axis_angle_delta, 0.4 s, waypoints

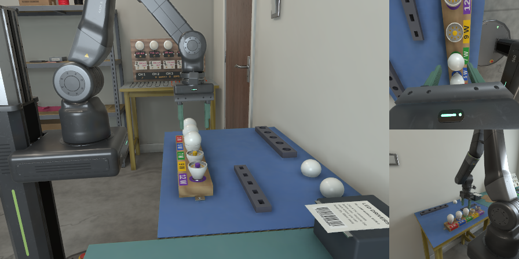R 396 -98 924, 0 0 -100, -100 -1 0, 63. Base. Camera 316 -899 1148, 10 95 -29, 99 -11 -2

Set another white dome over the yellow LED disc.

position: 13.1 -5.3 -0.3; rotation: 0.00 -0.01 1.00 24.5
base: 0.0 0.0 0.0
